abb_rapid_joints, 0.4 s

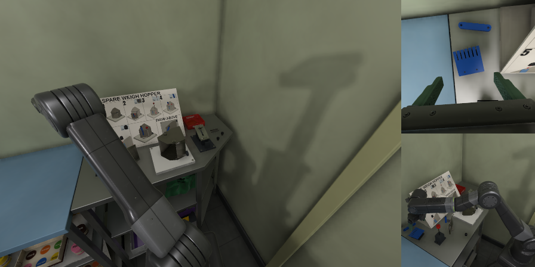R joints -41 50 45 -1 71 -151, 640 409 133, 18 13 -97, 22 -97 -9, 94. Torso joints 423. Base. Camera -83 -16 601, 79 -17 -59, -21 -98 0
MoveAbsJ [-40.8,50.4,45.3,-1.3,71.1,-150.9], vmax, fine, tool0;
g_MoveTo 94.4;
Set_torso [423.5];
Set_base [0.0,0.0,0.0];

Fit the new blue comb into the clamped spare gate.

MoveAbsJ [-40.3,62.5,26.4,0.4,90.7,-160.8], vmax, fine, tool0;
